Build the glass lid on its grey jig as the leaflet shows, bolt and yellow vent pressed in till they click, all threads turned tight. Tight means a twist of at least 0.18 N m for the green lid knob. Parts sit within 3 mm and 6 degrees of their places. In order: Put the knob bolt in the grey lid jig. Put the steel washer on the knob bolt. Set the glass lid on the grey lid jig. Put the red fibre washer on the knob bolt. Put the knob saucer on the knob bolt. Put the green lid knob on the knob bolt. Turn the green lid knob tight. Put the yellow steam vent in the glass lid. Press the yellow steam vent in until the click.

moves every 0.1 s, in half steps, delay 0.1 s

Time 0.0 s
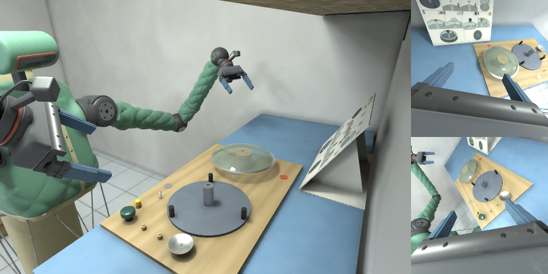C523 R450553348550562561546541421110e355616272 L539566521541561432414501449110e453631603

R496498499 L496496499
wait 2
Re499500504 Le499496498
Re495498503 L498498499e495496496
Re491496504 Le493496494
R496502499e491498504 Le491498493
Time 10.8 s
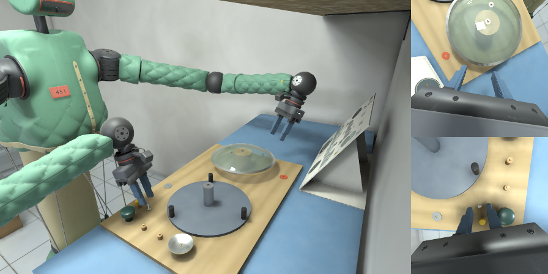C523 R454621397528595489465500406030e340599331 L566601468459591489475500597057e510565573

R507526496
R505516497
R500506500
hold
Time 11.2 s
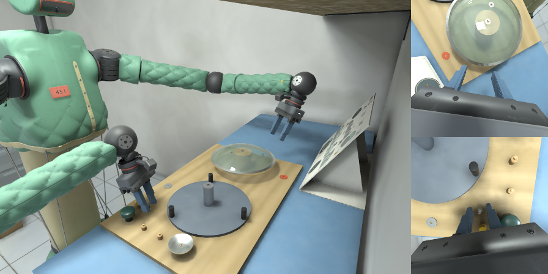C523 R455625397528595489465500406030e339600332 L566601468459591489475500597057e510565573

hold
R498498499500500500470
hold
hold
hold
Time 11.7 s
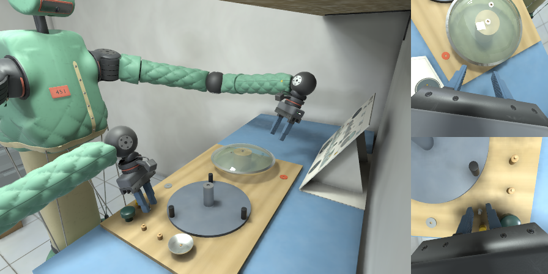C523 R455625397528595489465500406009e339600332 L566601468459591489474500597057e510565573

hold
hold
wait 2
R498484499
R498468499
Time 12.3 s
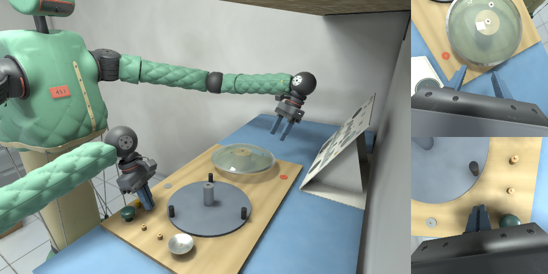C523 R455624397528595489465500406004e340600331 L566601468459591489475500597057e510565573

R498444499
R502422501
R514408502500502500500
R530408502500504500500
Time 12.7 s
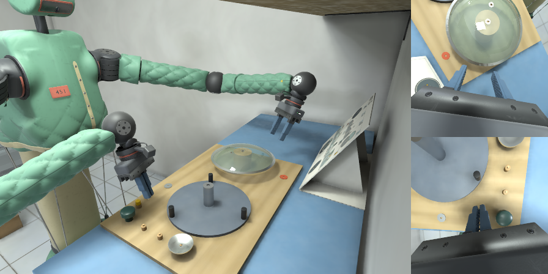C523 R456610397528595489465500406004e345595330 L566601468459591489474500597057e510565574

R557418504500506500500
R581434507500508500500
R602456508500512500500
R612476507501512498500e602478535
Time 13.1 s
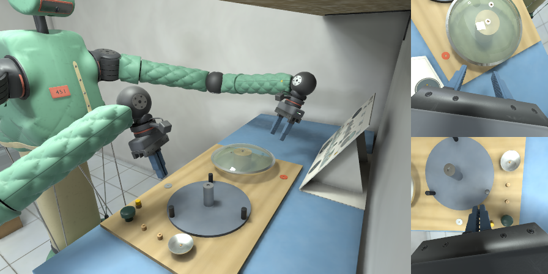C523 R473597398527596488459500409004e364590334 L566601468459591489475500597057e510565573

R618490509501512498500e598454528
R614498508499512498500e589456530
R590514507499510498500
R557530504501506498500
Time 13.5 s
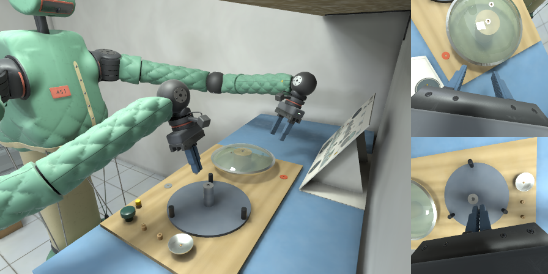C523 R496597400526596485452500413004e382582340 L566601468459591489475500597057e510565574

R527534499501504498500
R509530498
R500516500
hold
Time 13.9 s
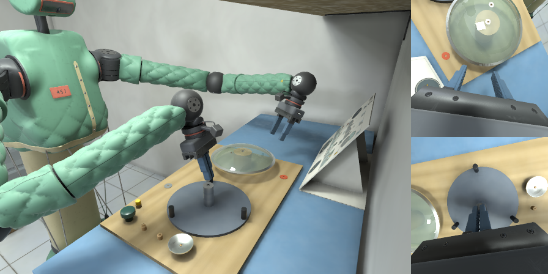C523 R500603400526595485450500413004e384585342 L566601468459591489475500597057e510565574

hold
hold
hold
hold
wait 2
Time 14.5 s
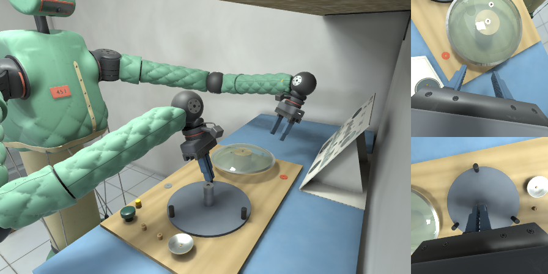C523 R500603400526595485450500413004e384585342 L566601468459591489474500597057e510565574

R496502499
R496508499
R496512499
R498510499
R498508499
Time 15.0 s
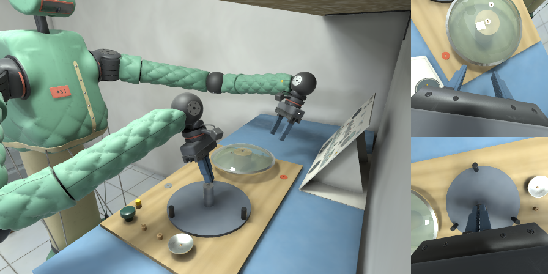C523 R500605400526595485450500413004e383586342 L566601468459591489475500597057e510565574

R498504501500502500500
R496502501500510500500
R496500499500516500500
R496500499500518500500
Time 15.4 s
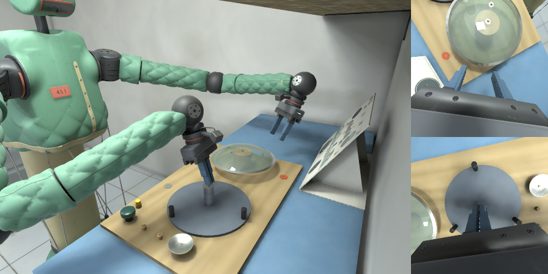C523 R500607400525595484446500416004e384587343 L566601468459591489475500597057e510565574

R496498499500520500500
R497498497500520500500e515488504
R497496497500520500500e516470496
R497496497500516500500
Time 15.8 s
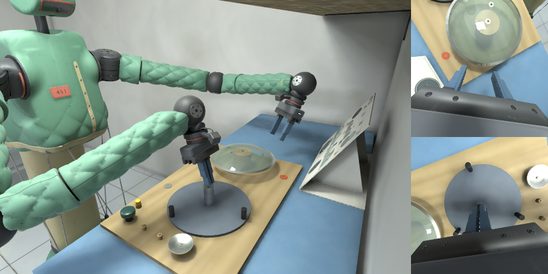C523 R500607400523595481435500424004e385585343 L566601468459591489475500597057e510565574

R497496497498512499500
hold
R498498499500504500500
hold
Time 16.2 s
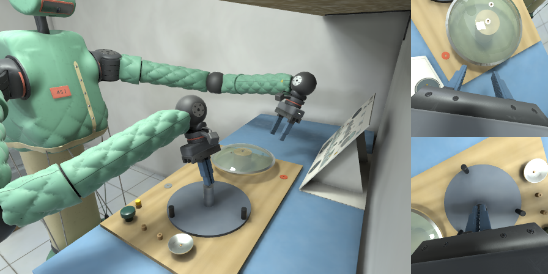C523 R500607400521595479430500429004e386584343 L566601469459591489474500597057e510565574

hold
R498498499501502498500
R496498499501508498500e507498504
R496498499500516500500e512482501
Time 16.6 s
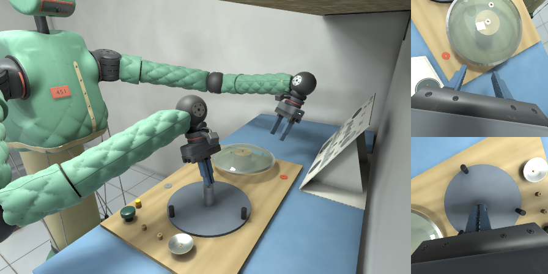C523 R500607399521595478428500430004e386584343 L566601468459591489475500597057e510565574

R496498499500520500500e518470501
R496498499500518500500
R496496499500512500500
R498496499500504500500
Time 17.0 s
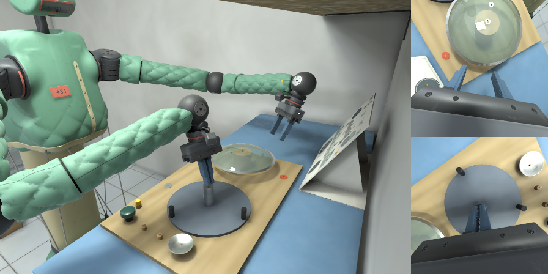C523 R500607399518595476420500440004e388579343 L566601469459591489475500597057e510565574

R498496499500496500500
R498498499500488500500
R498498499501484498500
R498502499501486498500
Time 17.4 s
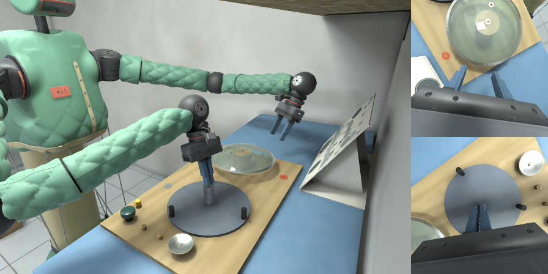C523 R500607399519595477423500436004e387579342 L566601468459591489475500597057e510565574

R498506499500492500500
R499514498
R499522498
R501528498
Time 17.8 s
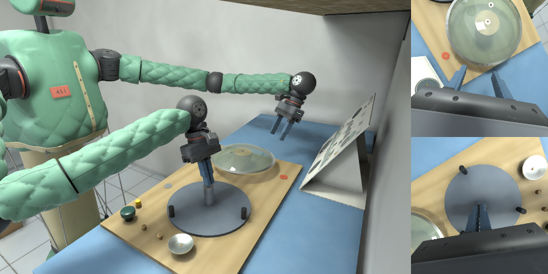C523 R500607399521595478426500432004e386579342 L566601469459591489474500597057e510565574

R501532496
R501530496
hold
hold
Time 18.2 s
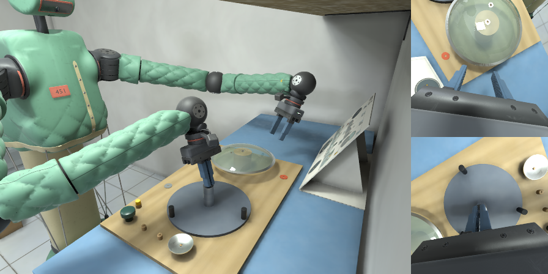C523 R500608399521595478426500432004e386580342 L566601469459591489475500597057e510565573

R499522498
R499516498
R499510498
R498504499
R498498499500500500500 L496494501
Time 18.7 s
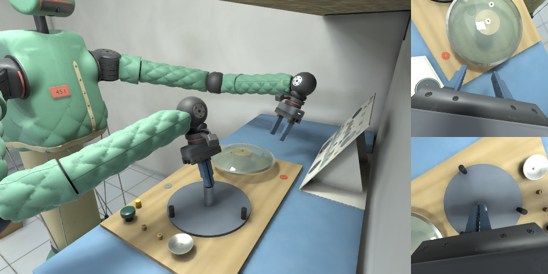C523 R500608399520595478426500432004e386580342 L566601468459591489474500597057e510565573

R498494499
R498492499
hold
hold
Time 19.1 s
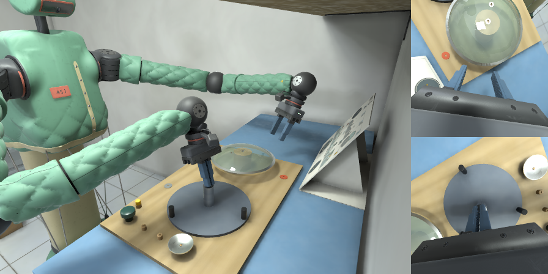C523 R500608399520595478426500432004e386579342 L566601468459591489475500597057e510565574

hold
hold
R498492499500500500518
hold
hold
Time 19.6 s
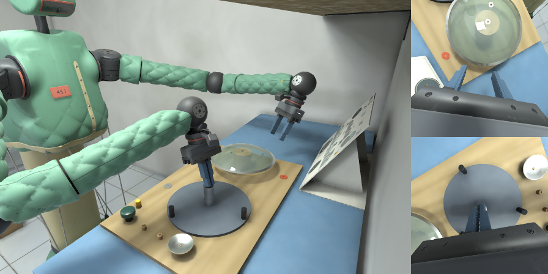C523 R500608399520595478426500432016e386579342 L566601469459591489475500597057e510565574

hold
hold
hold
R495488503
R490476506500498500500
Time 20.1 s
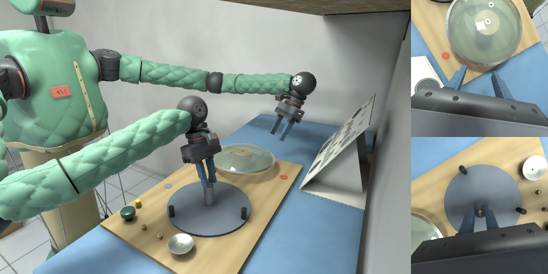C523 R500607399520595478426500432022e386579342 L566601469459591489474500597057e510565574

R479464515500494500500
R466462526501488502507
R444474542503474503500
R424492555503462505512
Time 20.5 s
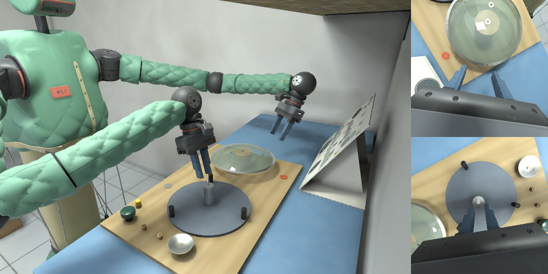C523 R494601405521596480433500425029e385577340 L566601469459591489475500597057e510565574

R409504565503454505500
R405504571504450507505
R404508568504450507500
R406514567504450507503
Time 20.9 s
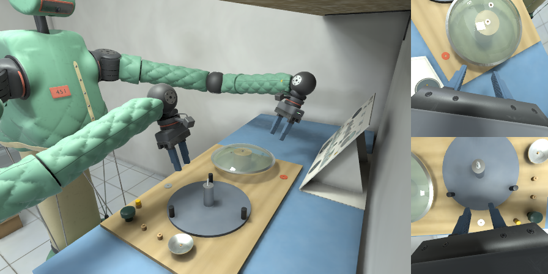C523 R475602419522597490463499407040e378579336 L566601469459591489474500597057e510565574

R426534556503460505500
R449554542503470505500e480526498
R475564522503482505500
R491564510501490502500
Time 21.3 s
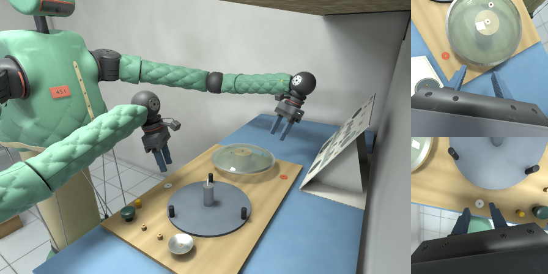C523 R464612428521598496485500401043e373583336 L566601469459591489474500597057e510565574

R499550504
R500532500
R500514500
hold
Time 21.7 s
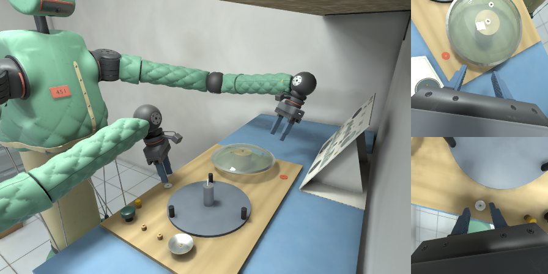C523 R464620428520598497487500401043e372587336 L566601469459591489475500597057e510565574

hold
R498498499
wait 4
R499506498
R501514498
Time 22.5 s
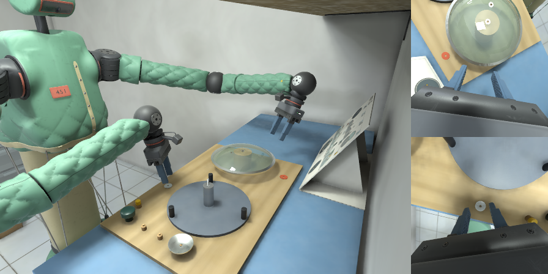C523 R464621428521598497486500401043e372587336 L566601469459591489475500597057e510565574

R502524499
R502528499
R502524499
R500514500
